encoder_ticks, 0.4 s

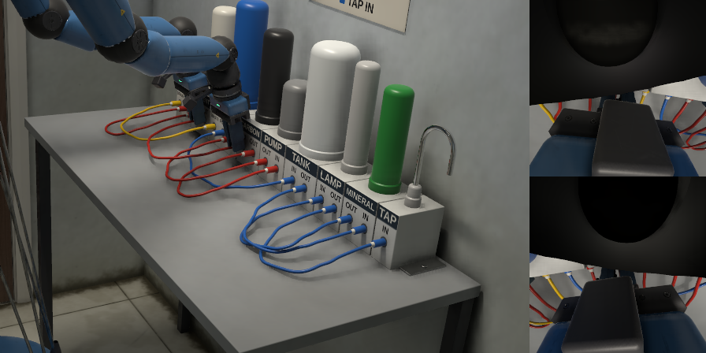R joints -25 31 51 -7 -69 27, 618 8 53, 26 0 -97, 0 -100 0, 12. L joints -2 21 68 -1 -74 2, 618 203 53, 26 1 -97, 0 -100 -1, 13. Torso joints 737. Base. Camera -263 -1460 684, 51 77 -38, 85 -52 9
1764,2401,2632,1971,1268,2352,12,2028,2285,2818,2038,1210,2072,13,737,0,0,2048

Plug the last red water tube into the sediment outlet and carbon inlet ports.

1762,2395,2642,1970,1265,2353,22,2028,2280,2826,2038,1208,2072,28,737,-1,0,2048
